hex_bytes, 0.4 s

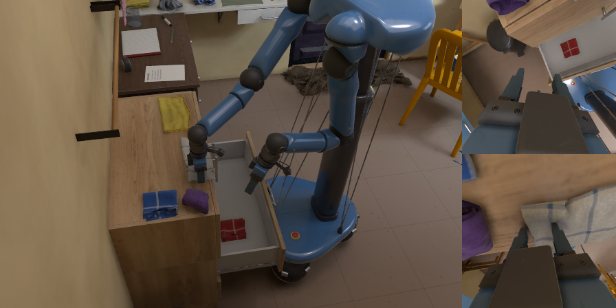R -116 1307 1189, 0 100 1, -18 -1 98, 51. L 91 1245 1079, -34 94 -6, 39 20 90, 60. Base. Camera 2124, 1 71 71, 100 -1 0

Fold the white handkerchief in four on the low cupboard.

7F97FB8538008008007598008008008008008005D8800800800
